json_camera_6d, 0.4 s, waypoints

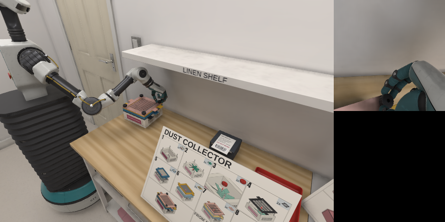R -50 -67 1068, 0 83 55, 98 -12 18, 16, tips 15 32 123, 24 62 125, 6 64 126, -10 40 61, -21 40 56. Base. Camera 647, -1 -83 -55
{"arm": {"position": [-0.050, -0.067, 1.068], "rotation": [-0.214, -0.538, 0.815, 0.977, -0.121, 0.176], "gripper": 0.016, "thumb": [0.015, 0.032, 0.123], "index": [0.024, 0.062, 0.125], "middle": [0.006, 0.064, 0.126], "ring": [-0.010, 0.040, 0.061], "little": [-0.021, 0.040, 0.056]}, "base": [0.000, 0.000, 0.000]}

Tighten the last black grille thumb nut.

{"arm": {"position": [-0.049, -0.068, 1.068], "rotation": [0.299, -0.528, 0.795, 0.954, 0.157, -0.254], "gripper": 0.001, "thumb": [0.017, 0.052, 0.117], "index": [0.022, 0.052, 0.122], "middle": [0.005, 0.051, 0.121], "ring": [-0.009, 0.041, 0.057], "little": [-0.021, 0.041, 0.053]}, "base": [0.000, 0.000, 0.000]}
